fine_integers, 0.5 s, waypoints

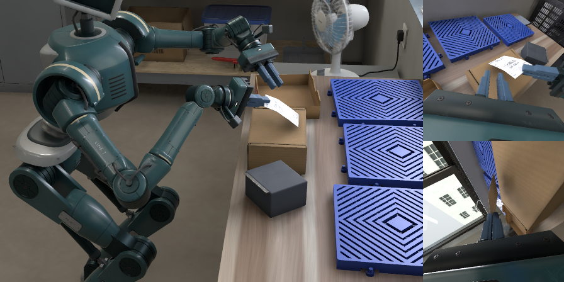R 544 -21 163, 72 63 -30, -36 -3 -93, 0. L 561 76 175, 64 -52 -57, -63 -78 0, 16. Base. Camera 780 -1599 948, -21 84 -50, 97 23 -2
54425,-2090,16273,-16355,9671,-4362,19,56056,7623,17537,23953,-8417,12514,1603,0,0,0

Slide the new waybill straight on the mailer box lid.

54059,-2143,13195,-16362,9679,-4356,0,60109,2640,14166,21998,-11147,11437,1603,-3,-16,0
